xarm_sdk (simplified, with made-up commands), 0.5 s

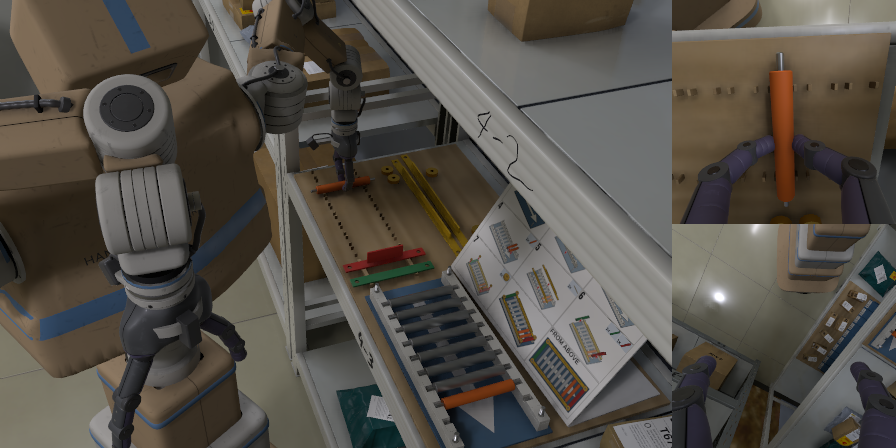R 367 -179 453, 0 0 -100, 0 100 0, 126, tips 0 -74 146, 0 74 147. L -130 625 32, 0 0 -100, -87 49 0, 13, tips 0 15 145, 0 -15 146. Base. Camera 783 -410 1046, -52 57 -64, 74 67 0
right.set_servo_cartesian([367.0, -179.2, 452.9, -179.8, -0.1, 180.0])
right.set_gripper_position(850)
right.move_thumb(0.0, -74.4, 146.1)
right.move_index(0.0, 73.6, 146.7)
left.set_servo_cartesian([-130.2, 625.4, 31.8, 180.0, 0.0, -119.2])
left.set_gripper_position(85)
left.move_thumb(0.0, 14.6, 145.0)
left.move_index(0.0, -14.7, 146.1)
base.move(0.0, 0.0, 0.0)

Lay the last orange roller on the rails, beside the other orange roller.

right.set_servo_cartesian([366.8, -179.7, 452.9, -179.8, -0.2, 180.0])
left.set_servo_cartesian([-62.0, 588.6, 68.3, 180.0, 0.0, -119.2])
left.set_gripper_position(0)
left.move_thumb(0.0, -9.9, 132.2)
left.move_index(0.0, 21.2, 124.2)
